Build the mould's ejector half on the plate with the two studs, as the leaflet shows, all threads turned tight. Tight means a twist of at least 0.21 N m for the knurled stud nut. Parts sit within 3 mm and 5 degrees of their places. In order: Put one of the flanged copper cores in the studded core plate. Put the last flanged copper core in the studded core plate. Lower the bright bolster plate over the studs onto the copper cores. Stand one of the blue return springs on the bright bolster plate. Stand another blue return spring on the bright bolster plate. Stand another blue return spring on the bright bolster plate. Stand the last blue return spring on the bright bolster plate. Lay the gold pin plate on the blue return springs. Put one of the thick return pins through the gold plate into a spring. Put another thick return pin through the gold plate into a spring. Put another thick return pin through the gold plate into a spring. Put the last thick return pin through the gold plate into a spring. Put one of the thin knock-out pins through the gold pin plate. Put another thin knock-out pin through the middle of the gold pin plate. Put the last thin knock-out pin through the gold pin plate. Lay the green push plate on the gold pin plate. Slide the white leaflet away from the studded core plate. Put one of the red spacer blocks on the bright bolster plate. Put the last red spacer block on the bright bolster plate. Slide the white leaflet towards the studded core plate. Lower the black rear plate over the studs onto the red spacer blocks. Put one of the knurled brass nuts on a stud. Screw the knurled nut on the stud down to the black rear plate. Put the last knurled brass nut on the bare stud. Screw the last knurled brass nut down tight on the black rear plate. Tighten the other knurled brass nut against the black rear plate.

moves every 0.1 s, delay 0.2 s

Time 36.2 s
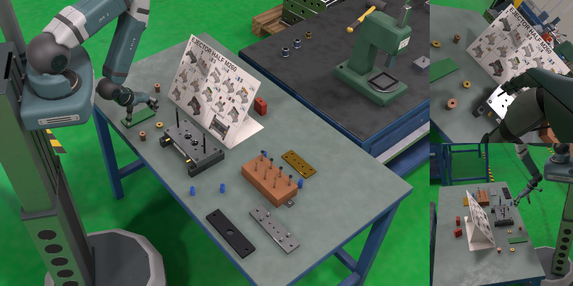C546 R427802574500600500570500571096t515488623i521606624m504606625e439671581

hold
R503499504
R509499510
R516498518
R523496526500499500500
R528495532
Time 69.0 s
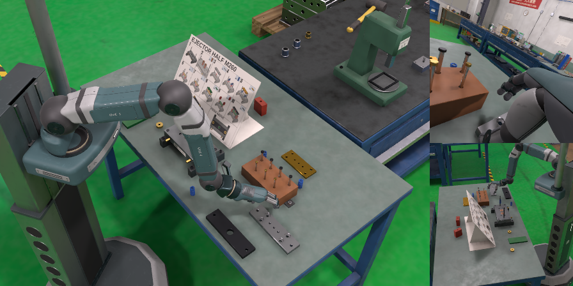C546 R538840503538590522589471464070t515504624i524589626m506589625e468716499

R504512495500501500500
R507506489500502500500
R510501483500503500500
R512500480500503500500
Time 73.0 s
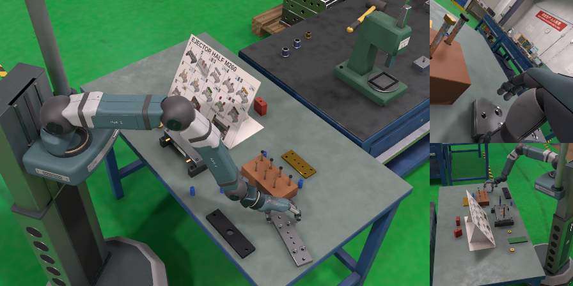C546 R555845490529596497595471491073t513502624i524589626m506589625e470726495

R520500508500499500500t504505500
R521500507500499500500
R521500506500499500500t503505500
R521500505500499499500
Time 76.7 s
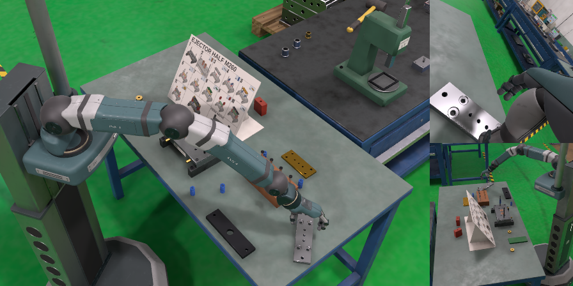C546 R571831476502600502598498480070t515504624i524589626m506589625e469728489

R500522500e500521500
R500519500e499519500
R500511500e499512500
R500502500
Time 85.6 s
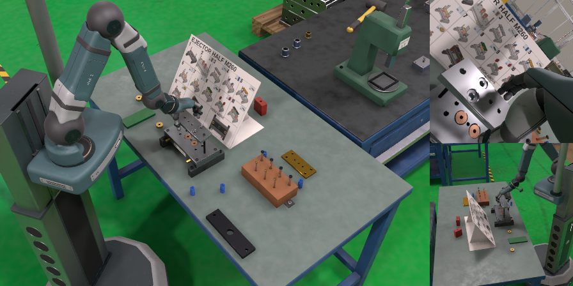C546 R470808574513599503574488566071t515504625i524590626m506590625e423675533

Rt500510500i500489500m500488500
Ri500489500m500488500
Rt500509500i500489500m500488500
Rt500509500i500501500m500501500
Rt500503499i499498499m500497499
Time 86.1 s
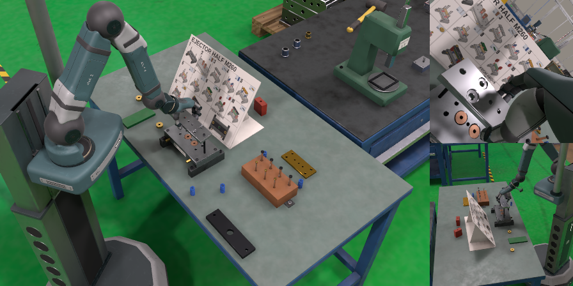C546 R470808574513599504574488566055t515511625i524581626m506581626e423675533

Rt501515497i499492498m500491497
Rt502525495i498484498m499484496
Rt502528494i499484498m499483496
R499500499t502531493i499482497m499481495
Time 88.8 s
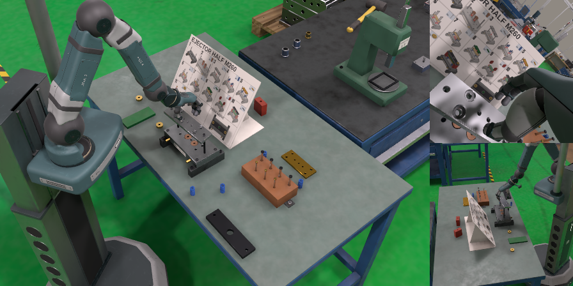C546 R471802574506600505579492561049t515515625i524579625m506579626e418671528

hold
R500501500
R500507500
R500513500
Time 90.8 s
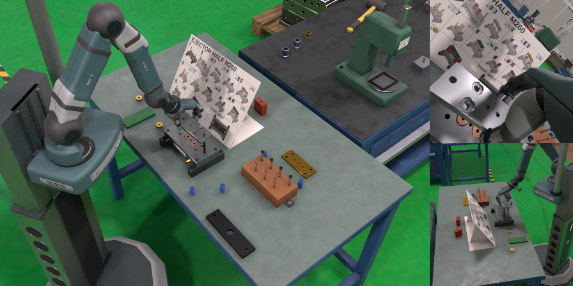C546 R471809574507600505579492561053t515508624i524576625m506577624e423676533

Rt503534493i499487498m499484496
hold
Rt503534493i499487497
hold
Rt503531495i499489498m500486497
R502499502t503525497i499492499m500489498
R503499502t502521497i499494499m500491498
R504499503500500501500t502519498i500496499m500493498
R504500503t501516498
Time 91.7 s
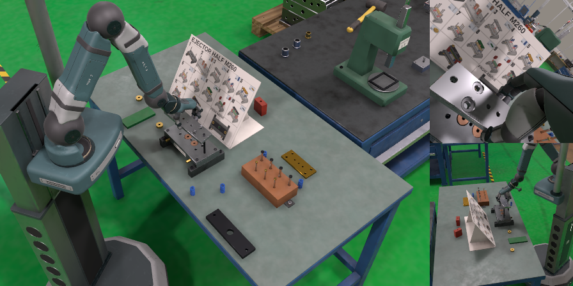C546 R471809574507600505579492561051t515509625i523574625m506576625e423676533

R504499504499500501500t501515499i500497500m500494499
R504499504t500514499i500498500m500495499
Ri500499500m500496499
Rt499514500m500497500
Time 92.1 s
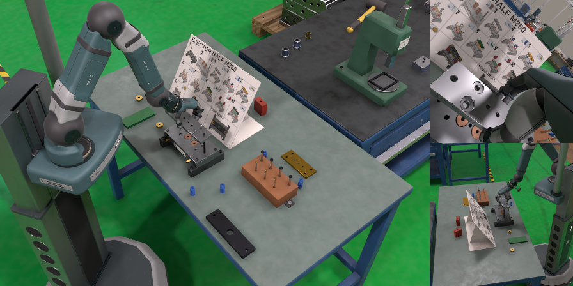C546 R472809575505600504579493561052t516507624i524574625m506575625e424676533

hold
Rt499513500i500499500m500498500
Rt499513499
R503499502
R504499503
R504499503t498513499
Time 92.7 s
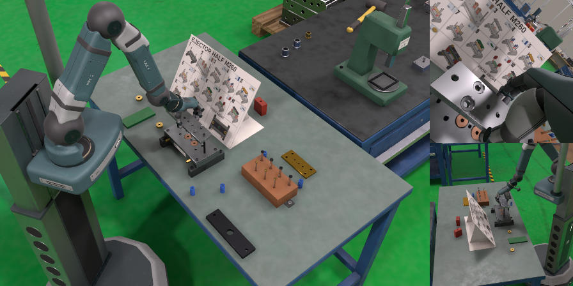C546 R472809575505600504579494561053t516507625i524574625m506575625e424676533

hold
hold
hold
R500499500t499507500m500499500
R498499499t500499500m500499500
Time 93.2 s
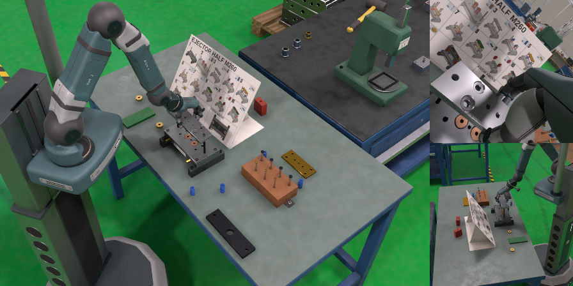C546 R472809575505600504579494561053t516507624i524574625m506574625e424676533

R498499499t500498500i500502500m500502500
Rt500495500i500504500m500504500
Rt500493500i500514500m500513500
Rt499497500m500512500
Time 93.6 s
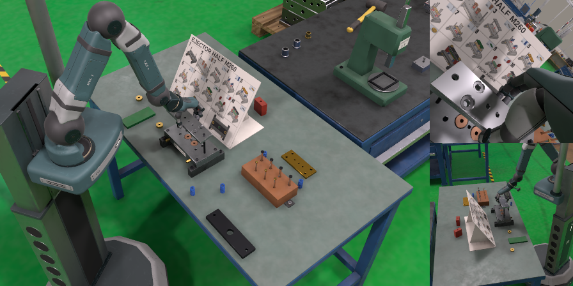C546 R472808575505600504579493561056t516505624i524576625m506576625e423676533

Rt499503500i500508500m500508500
Rm500502500
R497500498500497496500
R495501496500494492500t500506500i500494500m500494500
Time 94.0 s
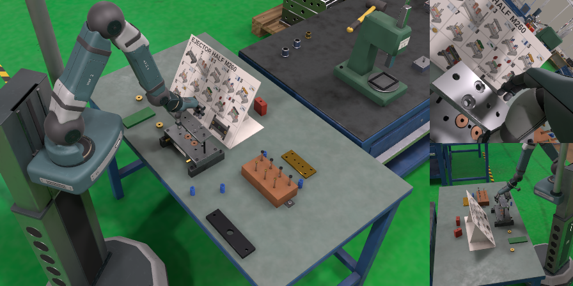C546 R472808575505600504579493561071t515503624i524588625m506588625e423676533

R496501497500495493500t500512500i500488500m500488500
Rt500512500i500488500m500488500
R500500500t500511500
Rt500503500i500498500m500497499
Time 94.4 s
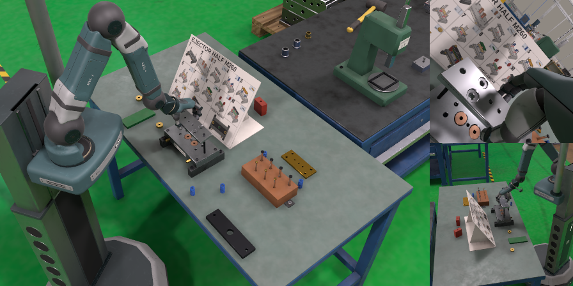C546 R471809574513599504574487566054t515512625i524581626m506581626e424676533

Rt501516498i499493499m500492498
Rt502527495i498486498m500486496
Rt502530493i498484497m499484495
Rt502531492i499481497m499482495
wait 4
R500500500501501501500
R501499501502503501500
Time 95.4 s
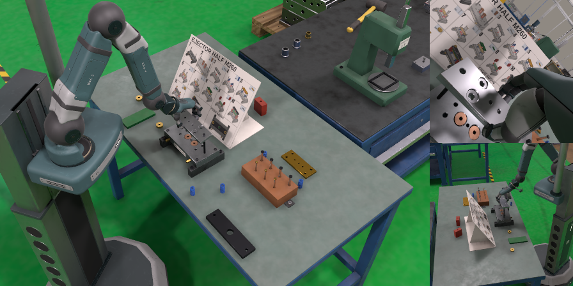C546 R471809574513599504575487565050t515515624i524579626m506579625e424676533

R502499501502503501500
R503499501502503501500
R503498502502503502500
R504498502502503502500t504533492i498485497
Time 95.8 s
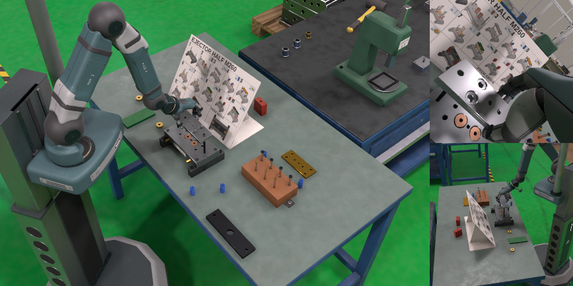C546 R471809574511599506577487563050t514513624i524578626m506578625e424676533

hold
R502498501501501500500
hold
Rt506534492m500486496
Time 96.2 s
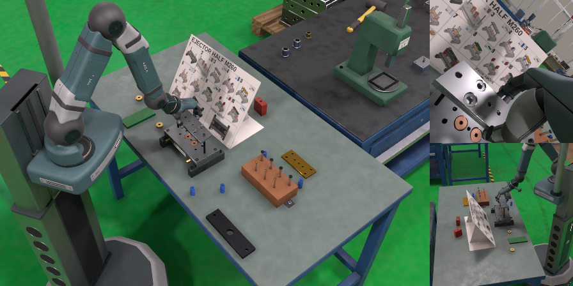C546 R472808575509599508579488560050t513512624i524576625m506577625e424676533

R502498500
hold
R503498501
R504499502
hold
R503499502
R502498501t505535492
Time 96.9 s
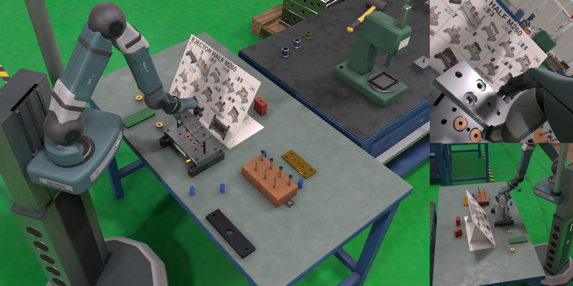C546 R472809575510599508579488560050t515512624i524576625m507577625e424676533

Rt501528492i499489498m499489498
Rt496483506i501508503m500507504
hold
hold
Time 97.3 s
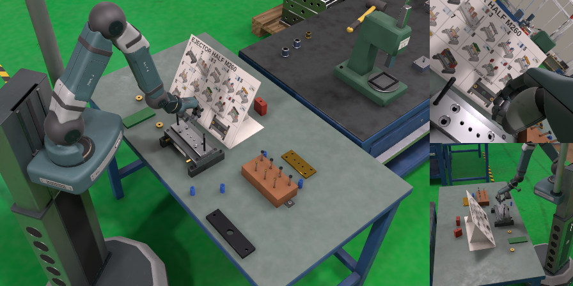C546 R473808575510599508579487560000t519546617i522560623m506561621e424676533

hold
Rt500497500
hold
hold
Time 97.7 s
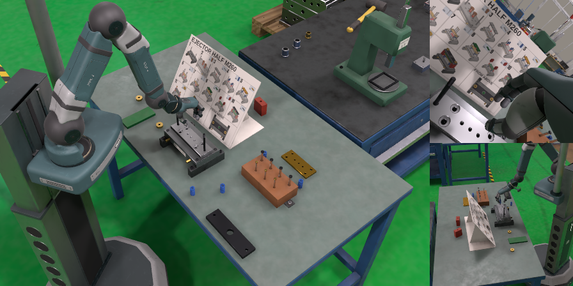C546 R473808575510599508579487560033t515523625i523571626m506571625e424676533

R500498500
R500493500e500493500
R500487500e501487501
R500486500e501486501
R500492500e501491501
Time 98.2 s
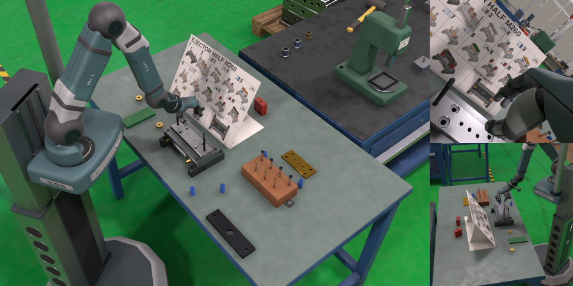C546 R473807575510599508579487560034t515522624i523571626m506571625e424675533

hold
hold
hold
hold
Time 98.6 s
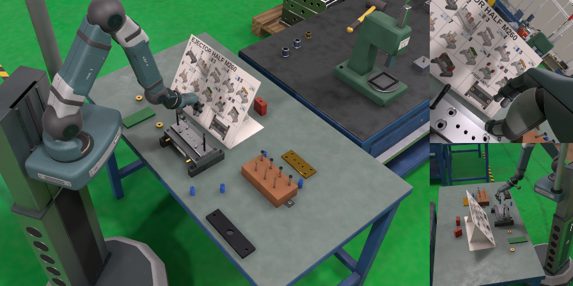C546 R473803576510599508579487560034t515522624i523571626m506571625e424671533

R500490499
R501480497500501500500
R502469490500502500500
R504466480499505501500
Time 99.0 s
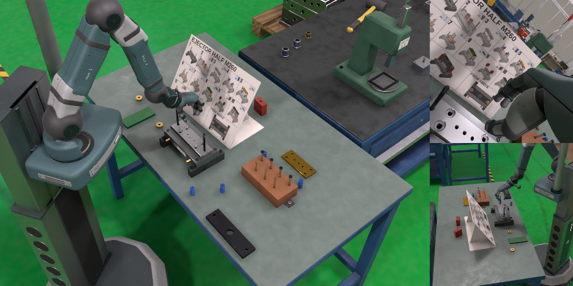C546 R473801575510599508579487560034t515522624i523571626m506571625e423671533

R507482468498508502500
R510505458498510502500t500501500i500498500
R509524455498511503500t501505499i500496499m500498499
R508531457498511503500t500503500i500497500m500497500
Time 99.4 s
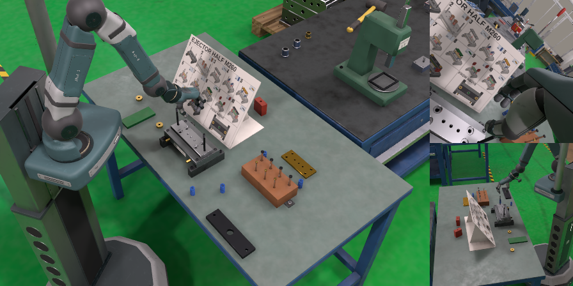C546 R475791566509599506584489553034t515522624i523571626m506571625e415663523

R504534457498511502500t500505499i500497499m500498499
R503535457499511502500t500508498i500496499m500496499
R501535457499511502500t500499500i500501500m500499500
R499535457498510502500i500502501
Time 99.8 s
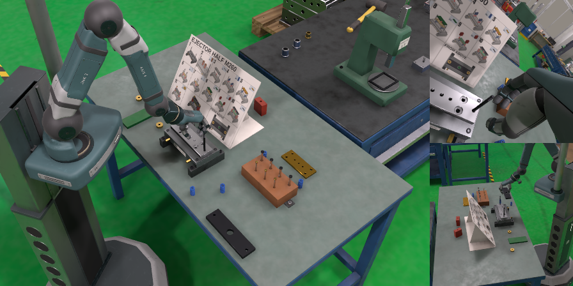C546 R477804548506600503592494540026t515527624i523567625m506569625e425668522

R497535457498510502500m500501501
R495535459499511503500
R495534465499510503500
R496532472499507502500
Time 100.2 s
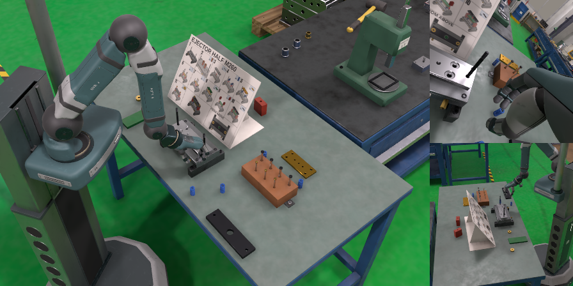C546 R476819532502600501597497525027t515526624i524568626m506568625e440677519

R497528482499504501500
R498523491
R499513496
R500505498
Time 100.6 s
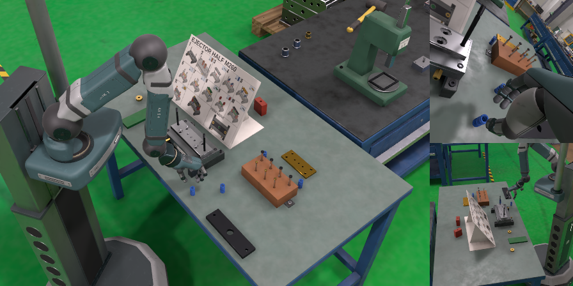C546 R474831522500600500599500516028t515526624i524568626m506568625e452689515

hold
hold
R500506500
R500513501
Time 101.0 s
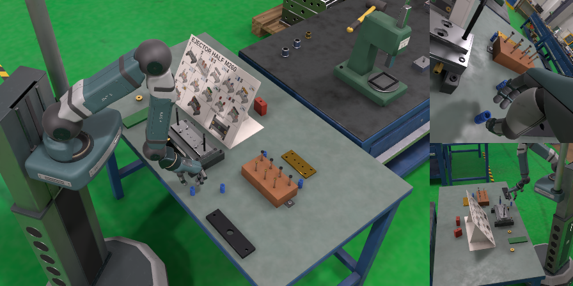C546 R474834522500600500599500516028t515526624i524568626m506568625e455693515

R500518501
R500518500
R500512500
hold
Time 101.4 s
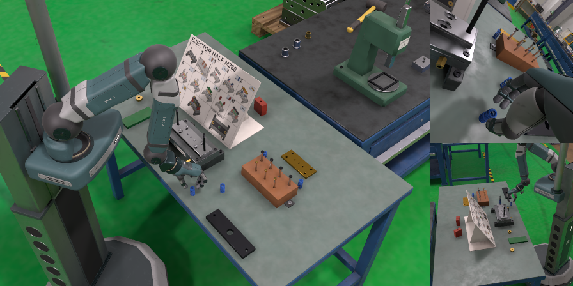C546 R474839522500600500599500516028t515526624i524568626m506568625e458698515

hold
Rt500504501i500494500m500495500
hold
Rt500505500i500493499m500495500
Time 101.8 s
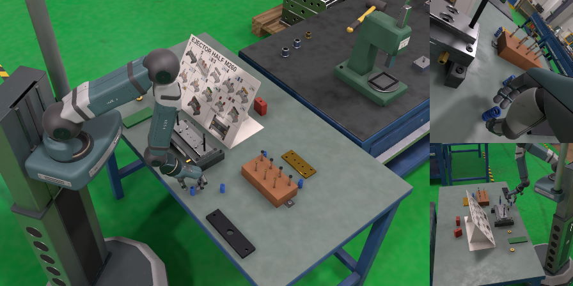C546 R474841522500600500599500516027t515526624i524568626m506568625e460701516

Rt500506500i500493500m500495500
Rt500506500m500495500
Rt500505500i500495500m500495500
Rt500502499i500498499m500499499
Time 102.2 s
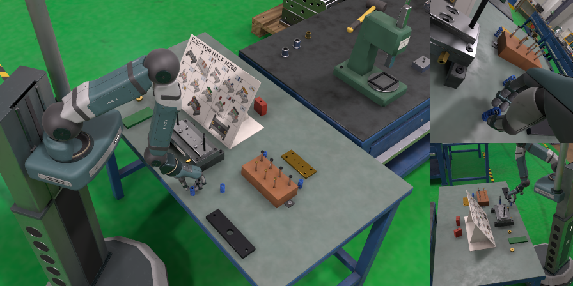C546 R474841522500600500599500516014t515532625i524559626m506561625e460701516

Rt501506498i500497499m500498499
R500499500t501510497i499496498m500497498
R500492500t501509497
R500483500i499495498m500495498
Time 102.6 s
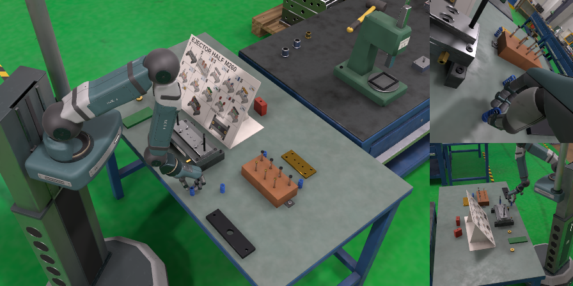C546 R474841522500600500599500516011t515533625i524558626m506560625e460701516

R501470503
R502460508500498499500
R503457518500495500500i499496499
R504459528500492500500
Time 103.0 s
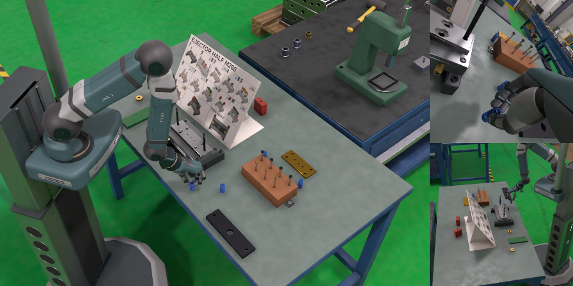C546 R475832523500600500599500517010t515533624i524557625m507560625e456694515

R506461536500490500500
R505463540500489500500
R503464542500489501500
R500465543500489501500
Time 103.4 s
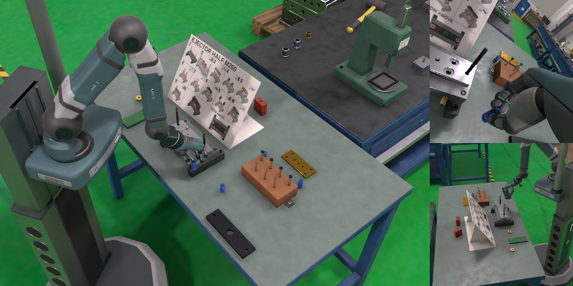C546 R477816534500600500596500529010t515533624i524557625m507560625e440677518

R498465544501489500500
R496466544501489500500
R495466545501489500500
R492469546500489501500
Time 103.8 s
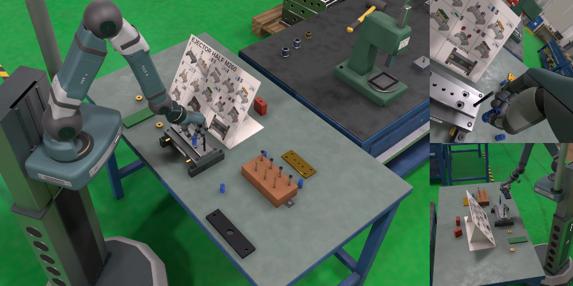C546 R477801551500600500590500543010t515533624i524557625m507560625e425668521

R489474548500488501500
R486483549501488500500
R485500548501489500500
R484519544501490501500
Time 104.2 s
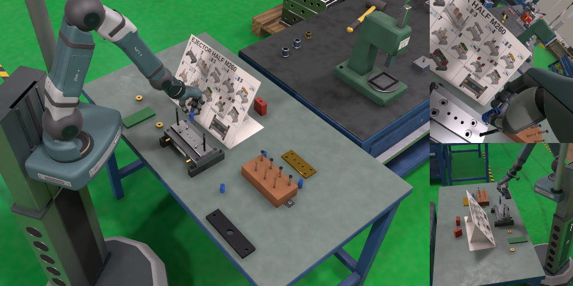C546 R474789570499600499582501558010t515533624i524557625m507560625e414663522

R487537533500492500500
R490548522500495500500
R494552511
R497549506501499500500
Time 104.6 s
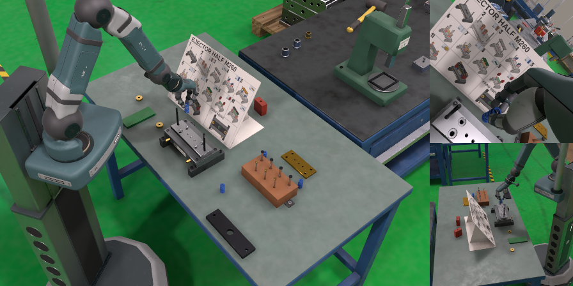C546 R468798585499600499574501568010t515533624i524557625m507560625e417667532

R498539502
R498527500
R499513499
hold
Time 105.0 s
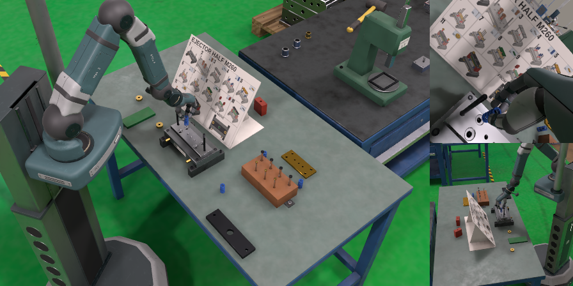C546 R467817588499600500573501569010t515533624i524557625m507560625e428679544

R500500500
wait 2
R500502500501500499500
R500504500502500498500
R500505500
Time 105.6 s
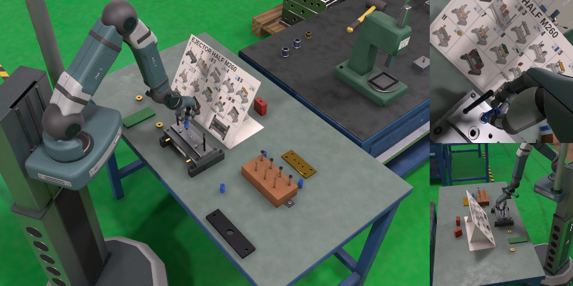C546 R467819588499600500573501569010t515533624i524557625m507560625e430682546

R500505500t501506499i499497499m500496499
R499503500t500502500i500499500m500499500
Rt500499500i500501500m500501500
R499500499t500497500i500503500m500503500
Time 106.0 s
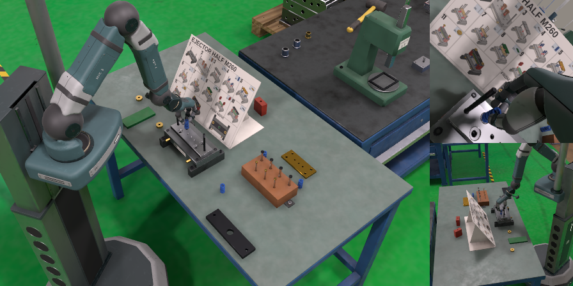C546 R467821588501600502573498569010t515533624i524557625m507560625e431684547

Rt500495500i500505500m500505500
Rt500494500i500509500m500506500
Rt500497500i500506500m500504500
hold
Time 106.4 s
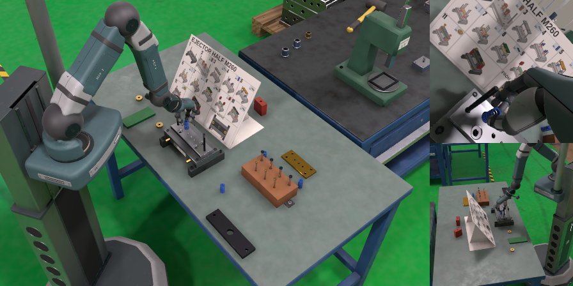C546 R467821588501600502573498569017t515530625i524560626m507563626e431684548

R500498500
R500490500
R501481500
R505475500
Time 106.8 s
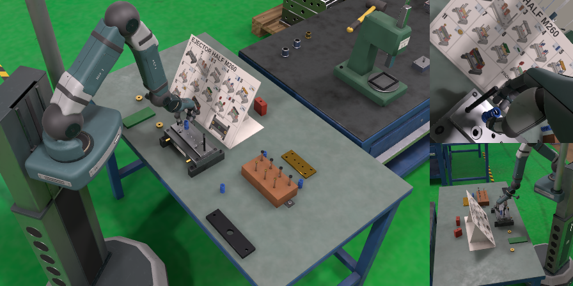C546 R467821588501600502573498569025t515527625i524566626m507567626e431684547

R512476500500502500500t500499500i500502500m500502500
R523486499500504500500
R533496499500505500500
R543503497499506500500t500499500
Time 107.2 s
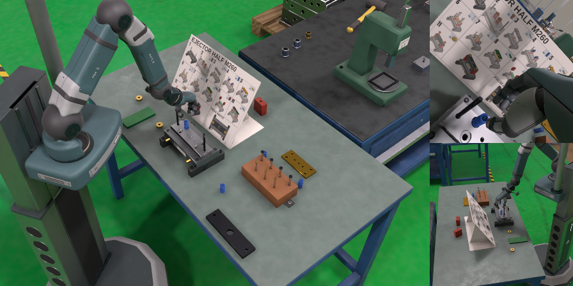C546 R469812588501600502573498568025t515527625i524567626m507567626e427678543

R550505494499508500500
R553506491500508500500
R553506489500508500500
R552506487500508500500
